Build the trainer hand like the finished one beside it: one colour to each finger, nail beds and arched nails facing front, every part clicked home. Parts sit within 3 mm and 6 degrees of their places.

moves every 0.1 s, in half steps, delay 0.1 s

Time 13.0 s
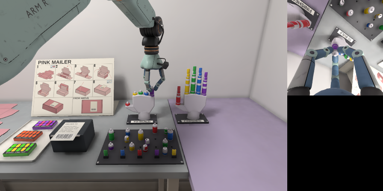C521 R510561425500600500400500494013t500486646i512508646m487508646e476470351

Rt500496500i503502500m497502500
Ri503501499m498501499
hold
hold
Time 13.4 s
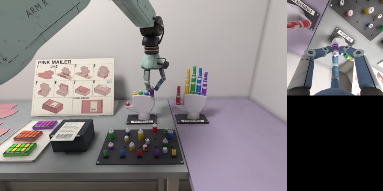C521 R510561425500600500400500494021t500482646i515510646m484510646e477469351

hold
R500494500
R500482500
R500472500
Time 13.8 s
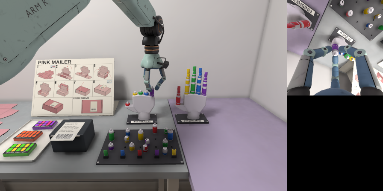C521 R510559425500600500400500494022t500481646i516510645m484510646e476469350

R500466500t500499500i501501500m499501500
R492474491500504500500t500498501i502501501m498501501
R478490473500508500500t500497501
R466512453500516500500i502501501
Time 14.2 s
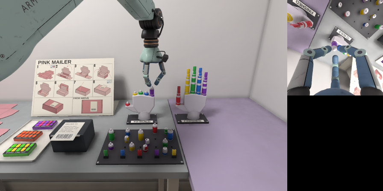C521 R508554423500600500400500497025t500480646i517511646m482511646e475464347

R455530437500526500500m499500500
R449540426500534500500m499500500
R445544424500542500500
R445546424499546502500
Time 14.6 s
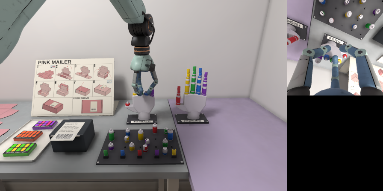C521 R498562408500600501402500521027t500478647i518511646m481511646e470453339

R447546425499548502500
R445546424499548502500
R445546424499548502500
R445546424499546502500
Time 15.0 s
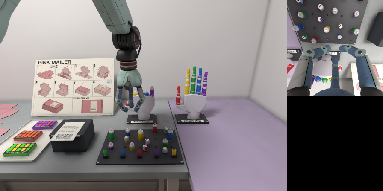C521 R486572391500600500416500554027t500478647i519511646m481511646e466447334

R445546424500544500500
R449546429500538500500
R454542436499530502500
R464538449499518502500
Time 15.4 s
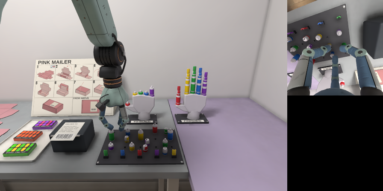C521 R475582376500600500435500576027t500478647i519511646m481511646e463445332

R476532466499508502500
R486522482
R493510492500502500500
hold
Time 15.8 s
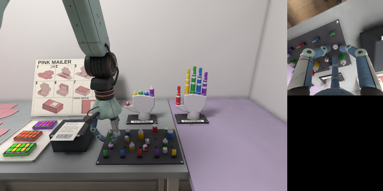C521 R471587371500600500438500578027t500478647i519511646m481511646e462446333

hold
hold
hold
R502514501
R500528500
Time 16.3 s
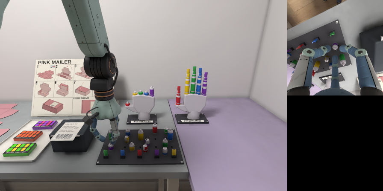C521 R471588371500600500438500579027t500478647i519511646m481511646e463447334

R500532500
R500526500
R500518500
R500510500
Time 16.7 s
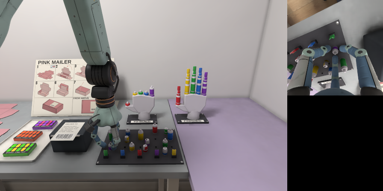C521 R471593371500600500438500578027t500478647i519511646m481511646e464450338

hold
R500502500
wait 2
Rt500505500i496497500m504498500
hold
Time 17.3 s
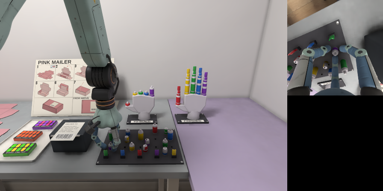C521 R471594371500600500438500578027t500478647i519511646m481511646e464451339

Rt500505500m504498500
Rt500505500i496498500m504497500
Rt500505500i496498500m504497500
Rt500505500i496498500m504497500
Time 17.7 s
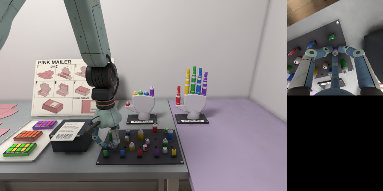C521 R471594371500600500438500578016t500485647i514508647m486508647e464451339

Rt500502499i498499499m502499499
Rt500505497i494496496m506496496
Rt500508495i490494494m510494493
Rt500509495i489493494m512493493
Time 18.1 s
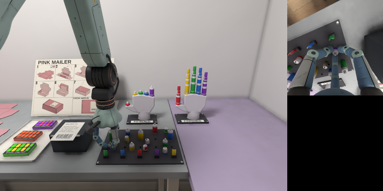C521 R471594371500600500438500578013t500486647i513508646m487508647e464451339

R500498500i490494495m511494494
R500484500
R503470502
R513458516
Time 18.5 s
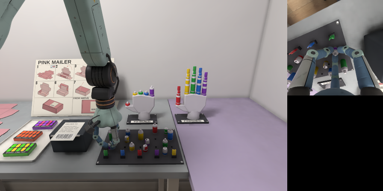C521 R471592371500600500438500578012t500487646i512508646m487507646e463449336

R524452534
R538448553
R549446567
R554446573
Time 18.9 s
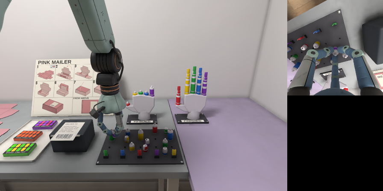C521 R478581379500600500438500578012t500487646i512508646m487507646e464446333

R555446576
R553446575
R553446572
R554446573
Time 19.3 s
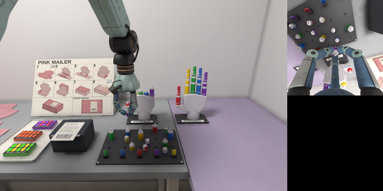C521 R489569396500600500438500578012t500487646i512508646m487507646e467449335

R553446575
R553446575
R554446573
R550452570
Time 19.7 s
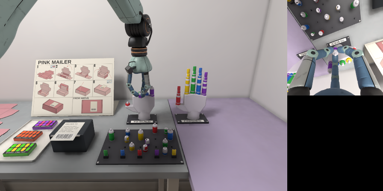C521 R501557412500600500438500578012t500487646i512508646m487507646e472456342

R543458562
R534474547
R522490530
R512498517
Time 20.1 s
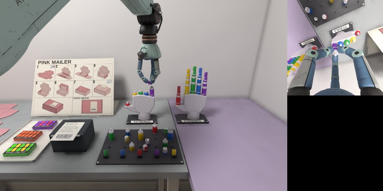C521 R509550424500600500438500578012t500487646i512508646m487507646e475465348

hold
R500500500
hold
hold
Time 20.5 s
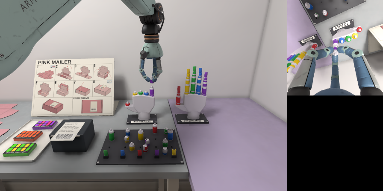C521 R510550425500600500438500578012t500487646i512508646m487507646e475466348

R500508500t500510495i487492492m513492493
R499516502t500516491i479488486m521488487
R499518502t500519489i476486482m525486483
R499516502t500520489
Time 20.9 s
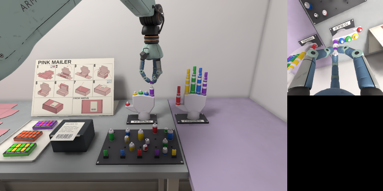C521 R510552425500600500438500578011t500487646i512507646m488507646e476466349

R500514500i476486483
R500514500m525486483
R500516500t500519489
R500520500
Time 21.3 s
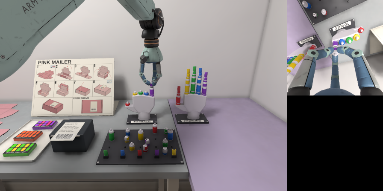C521 R510555425500600500438500578010t500488646i512507645m488507646e476467349

R500524500
R500526500
hold
hold
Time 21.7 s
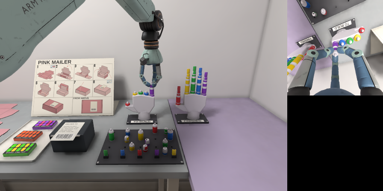C521 R510556425500600501438499578010t500488645i511507645m488507646e476467349

R500512500
R501504498
R501500498
R500498500
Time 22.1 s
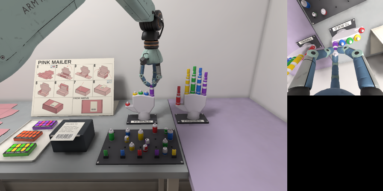C521 R510556425500600500438500578010t500488645i512507645m488507646e476467349

R500496500
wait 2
Rt500510495i487492493m513492493
Rt500501500i499500500m501500500
Rt500498500i502501500m498501500
Rt500496500i503502500m497502500
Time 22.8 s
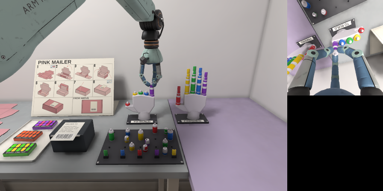C521 R510555425500600500438500578014t500486646i513508646m486508647e476467349

Rt500496499i503502499m497502499
hold
Rt500497500i502501500m498501500
Rt500497501
R500494500i502500501
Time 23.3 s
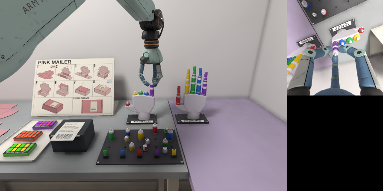C521 R510555425500600500438500578022t500482646i516510646m483510646e476467349

R500484500t500498501
R500472500
R500466500t500499500i501501500m499500500
R500466484
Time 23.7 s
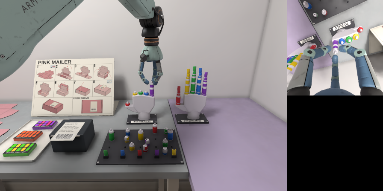C521 R510551425500600500438500578024t500480647i517510646m483510646e475466348

R500474462500502500500
R497490436500504500500
R493518415500508500500
R491546411499510502500
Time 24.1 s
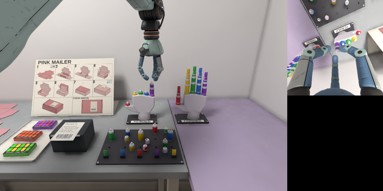C521 R510547415500600501440499580026t500479647i518511646m482510646e473455339

R489564417499512502500
R488576425498514499500
R489580427498514499500
R487582429499514502500
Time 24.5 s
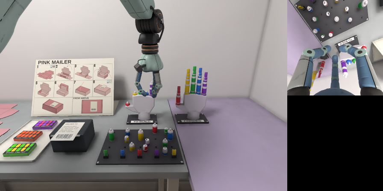C521 R507562397500600500448500585026t500479647i518511646m482510646e473450334

R487580429499512502500
R488578432500512500500
R488574437500510500500
R490564449
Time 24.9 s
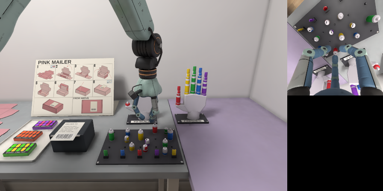C521 R504579382500600501456499590026t500479647i518511646m482510646e476451333

R494550465498502499500
R498530483
hold
hold
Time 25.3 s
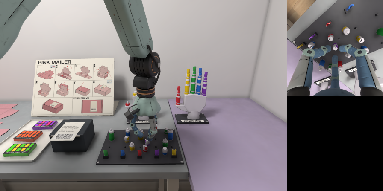C521 R503588376500600500457500590026t500479647i518511646m482510646e477453335

hold
R500500500
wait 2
R500512500
R500522500
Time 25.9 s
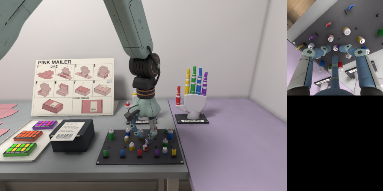C521 R503589376500600500457500590026t500479647i518511646m482510646e478454336

R502524501
R502522501
R500516500
R499508502
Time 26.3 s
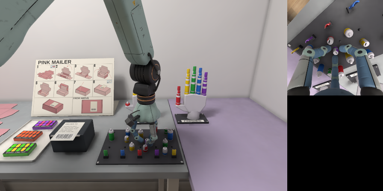C521 R504594376500600500457500590026t500479647i518511646m482510646e479457338

hold
R500502500
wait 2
Rt500505500i497498500m504498500
hold
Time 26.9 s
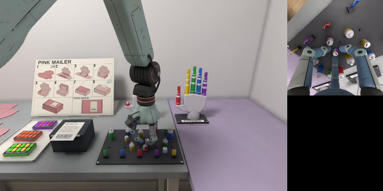C521 R503594376500600500457500590025t500480647i518511646m482510646e479457338

Rt500505500i497498500
Rt500505500i496498500m504498500
Rt500505500i496498500m504498500
Rt500505500i496498500
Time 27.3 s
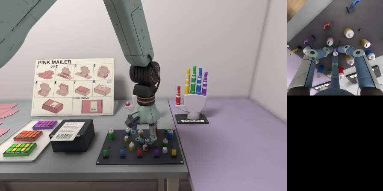C521 R503594376500600500457500590014t500486647i514508646m487508647e479457338

Rt500501500i500499500m501500500
Rt500505497i493496496m507496496
Rt500510494i487492492m514492492
Rt500514492i482490489m517489489
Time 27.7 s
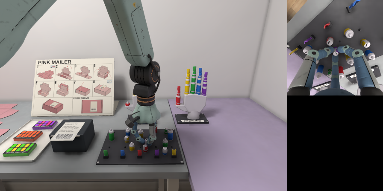C521 R503594376500600500457500590011t500488646i513508646m488507646e479457338

R500498500i483490490m516490490
R500484500
R500468500m516491490
R500450500
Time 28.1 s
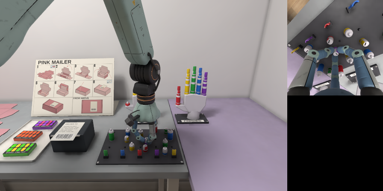C521 R503591376500600500457500590010t500489646i512507646m488506646e478455337

R499434504500496500500
R502424520500478500500
R506420538500456500500
R508428552500442500500
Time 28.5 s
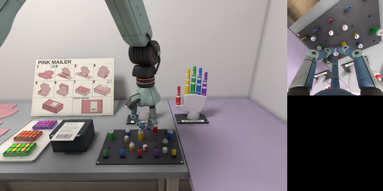C521 R504575380500600500443500582010t500489646i512507646m489506646e474448330

R509440560500436500500
R507452562499434502500
R509460560500432500500
R509462560500432500500
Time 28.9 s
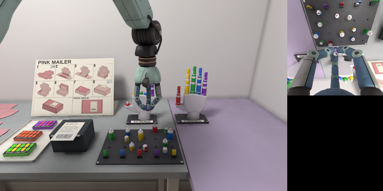C521 R506564393500600500411500545010t500489646i512507646m489506646e473449332

R508462557500432500500
R508462557500434500500
R509462560501432498500
R509460566501432498500
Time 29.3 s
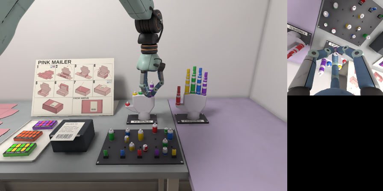C521 R508555406500600500400500496010t500489646i512507646m489506646e473453337

R510458569500434500500t500512494m516492490
R511456570500442500500
R509462566501454498500
R508476552501472498500
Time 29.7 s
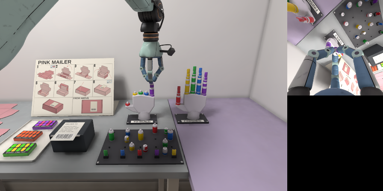C521 R510547421500600500411500455010t500489646i512507646m489507646e474461345

R506488535500488500500
R502496517
R501500506
hold
